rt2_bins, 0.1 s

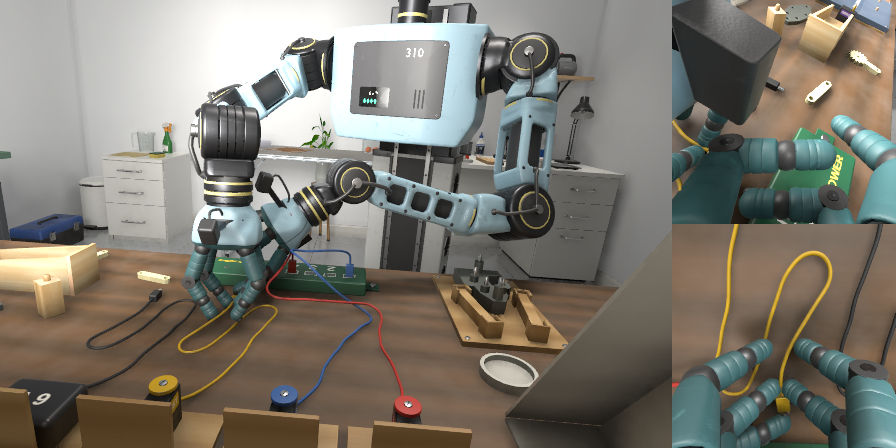R 563 -46 747, 9 5 -99, 45 -89 -1, 16, tips 19 -16 131, 19 16 131, -19 5 129, -19 -10 130. L 497 -102 772, 55 -61 -57, -61 -76 22, 8, tips 19 45 131, 19 20 93, -19 -44 131, -19 -20 93. Base. Camera 935 287 1002, -86 -42 -27, -45 89 6

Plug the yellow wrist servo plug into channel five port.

0 128 128 129 128 128 128 218 128 128 128 128 128 128 128 128 128 128 128 128 123 130 136 128 128 128 236 128 128 128 128 128 128 128 128 128 128 128 128 128 128 128
